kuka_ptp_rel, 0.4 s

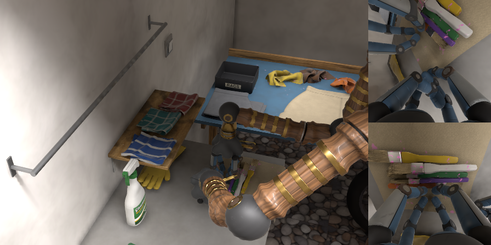R joints -36 6 31 95 -1 -99 -39, 576 -156 947, 0 4 -100, 71 70 3, 22, tips 0 -21 179, 21 0 179, 0 21 179, -21 0 179. L joints 41 57 -122 88 57 -21 55, 626 -29 950, 24 -61 -75, -95 2 -32, 0, tips 0 5 175, -25 0 113, -1 -12 179, 15 0 152. Torso joints 665. Base. Camera 279 1205 2206, 27 -76 -59, -95 -32 -1

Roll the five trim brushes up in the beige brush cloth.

R: PTP_REL {A1 -0.74, A2 -0.21, A3 -0.87, A4 -0.22, A5 -1.78, A6 0.14, A7 1.40}
R: GRIP(21.9)
